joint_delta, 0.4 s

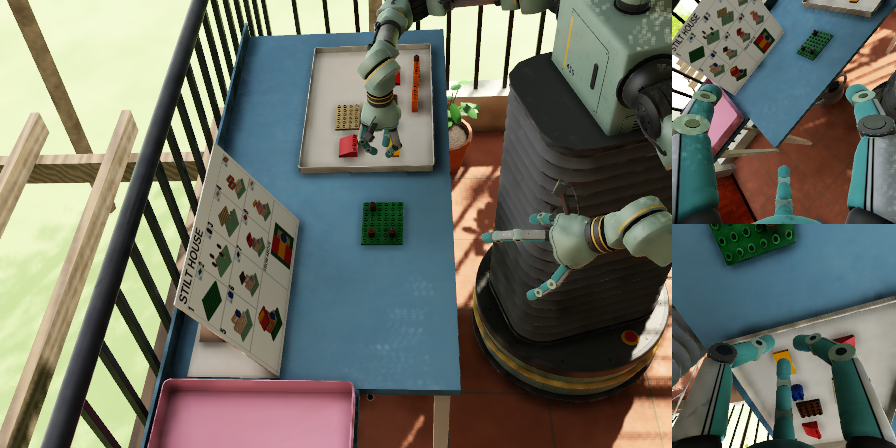R joints 76 35 -82 101 -138 112 -89, 498 -164 83, 1 0 -100, 45 -89 0, 26, tips 0 -21 147, 18 10 147, -18 10 147. L joints -10 67 43 128 -108 95 -132, 386 366 279, 57 -51 -64, -68 -73 -2, 142, tips 0 82 147, 71 -41 147, -71 -41 147. Torso joints 303. Base. Camera 805 1111 1332, -9 -65 -76, -97 23 -9

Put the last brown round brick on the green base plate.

R483691509634529476487499i501500500m500500500 L500500500499500500500500 B500500500
